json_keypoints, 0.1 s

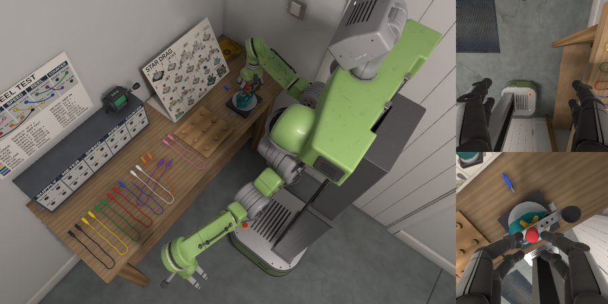R 449 -209 127, 0 1 -100, -53 -85 -1, 27, tips 18 -21 147, 18 22 146, -18 22 146, -18 -21 147. L 150 567 152, 1 -1 -100, 100 0 1, 126, tips 18 74 147, 18 -74 147, -18 -74 147, -18 74 147. Base. Camera -26 639 1309, 26 -39 -88, -79 -62 4
{"right": {"points": [449.4, -209.5, 247.1, 461.8, -188.7, 127.2, 436.5, -228.5, 126.9], "thumb": [18.0, -21.3, 146.7], "index": [18.4, 21.9, 146.3], "middle": [-18.4, 21.8, 146.4], "ring": [-18.4, -21.4, 146.7]}, "left": {"points": [149.5, 567.5, 271.8, 223.5, 567.0, 152.4, 77.4, 566.7, 151.3], "thumb": [18.4, 74.0, 146.6], "index": [18.4, -74.1, 146.5], "middle": [-18.4, -74.1, 146.5], "ring": [-18.4, 74.1, 146.5]}, "base": [0.0, 0.0, 0.000]}

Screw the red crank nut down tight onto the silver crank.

{"right": {"points": [445.3, -217.9, 246.7, 446.9, -198.2, 126.7, 445.0, -237.0, 126.6], "thumb": [18.0, -16.7, 146.7], "index": [18.4, 18.0, 146.3], "middle": [-18.4, 17.9, 146.4], "ring": [-18.4, -16.6, 146.7]}, "left": {"points": [149.6, 567.4, 271.9, 223.6, 566.8, 152.5, 77.5, 566.5, 151.3]}}
